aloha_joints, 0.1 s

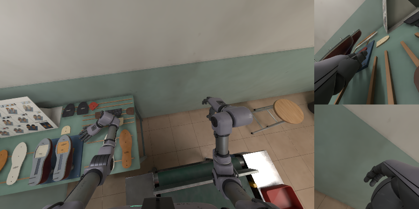R joints 1 16 134 13 -97 11, 430 -310 1057, 0 0 -100, 100 0 0, 71, tips 15 4 125, 24 89 125, 5 89 125, -11 40 66, -27 38 59. L joints 15 8 48 -41 -92 123, 369 493 790, -17 27 -95, 45 -83 -32, 28, tips 55 -104 74, 30 -143 97, 5 -150 106, -20 -142 102, -44 -122 85. Torso joints 563. Base. Camera 219 -2 1652, 39 -2 -92, -4 -100 0
[0.264, 0.139, 0.835, -0.712, -1.614, 2.151, 0.29, 0.055, -0.104, 0.074, 0.030, -0.143, 0.097, 0.005, -0.150, 0.106, -0.020, -0.142, 0.102, -0.044, -0.122, 0.085, 0.018, 0.275, 2.340, 0.224, -1.689, 0.194, 0.73, 0.015, 0.004, 0.125, 0.024, 0.089, 0.125, 0.005, 0.089, 0.125, -0.011, 0.040, 0.066, -0.027, 0.038, 0.059, 0.563, 0.000, 0.000, 0.000]

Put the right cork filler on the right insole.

[0.323, 0.140, 0.736, -0.645, -1.647, 2.266, 0.29, 0.056, -0.103, 0.075, 0.030, -0.143, 0.097, 0.005, -0.153, 0.102, -0.020, -0.145, 0.098, -0.044, -0.122, 0.085, 0.018, 0.276, 2.340, 0.226, -1.690, 0.195, 0.73, 0.015, 0.003, 0.125, 0.025, 0.089, 0.125, 0.005, 0.090, 0.125, -0.011, 0.040, 0.066, -0.027, 0.038, 0.059, 0.563, 0.000, 0.000, 0.000]
